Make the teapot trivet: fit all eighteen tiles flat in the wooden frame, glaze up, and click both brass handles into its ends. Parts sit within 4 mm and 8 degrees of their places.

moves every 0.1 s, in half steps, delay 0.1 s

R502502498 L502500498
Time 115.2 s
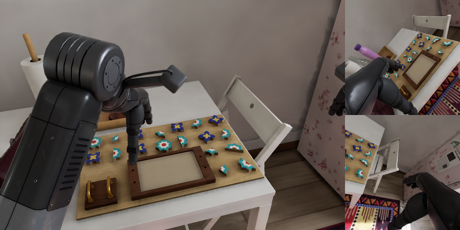C535 R588586357500600500512500599096t515488623i521606624m504606625r487607622l472604602e662554325 L480577346500600500488500401096t515512623i521394624m504394625r487393622l472396602e451584272

R502494496 L502496496
R502482492502500500500e494490504 L502482492502500500500e498484498
R500464490e494478502 L500466490e494468496
R500450490e492464496 L500450490e494450492
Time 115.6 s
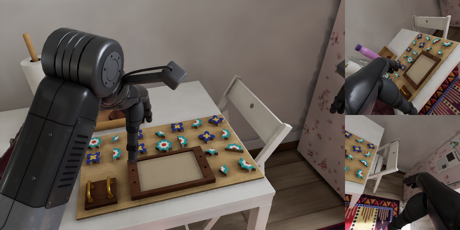C535 R588582356500600501512499599096t515488623i521606624m504606625r487607622l472604602e662553325 L480573345500600501488501401096t515512623i521394624m504394625r487393622l472396602e451581271

R500444494502500500500e492460492 L500444492502500500500e498436490
R502446498e492458492 L502446496e498434488
R504452498e494456490 L502452498e498436488
R502458498e496456488 L504458500e498440490
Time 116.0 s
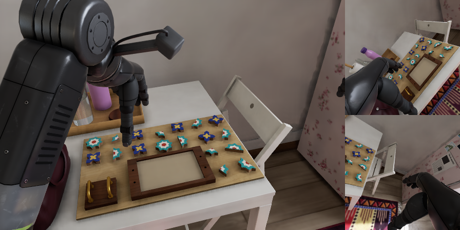C535 R587571355500600502512498599096t515488623i521606624m504606625r487607622l472604602e661546323 L480563344500600501488502401096t515512623i521394624m504394625r487393622l472396602e450571269

R502458500e496456486 L502458500e498440490
R502460500e496456486 L502458500e498442490
R502462500e496458488 L502460500e498444490
R502462500e496458488 L502460498500500500500e498442490
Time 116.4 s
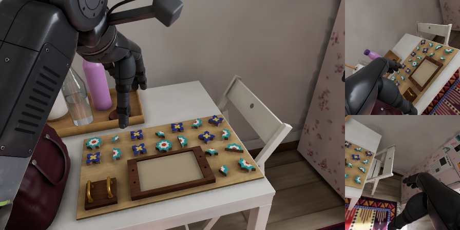C535 R587562355500600501512499599096t515488623i521606624m504606625r487607622l472604602e661536320 L480553344500600501488501401096t515512623i521394624m504394625r487393622l472396602e450556267

R502460500e496458488 L502460500e500440490
R502462500498500500500e496458488 L502460502e500442492
R504464502e496462490 L504464502e500444494
R504474504e498466494 L504472502500500500500e496454496
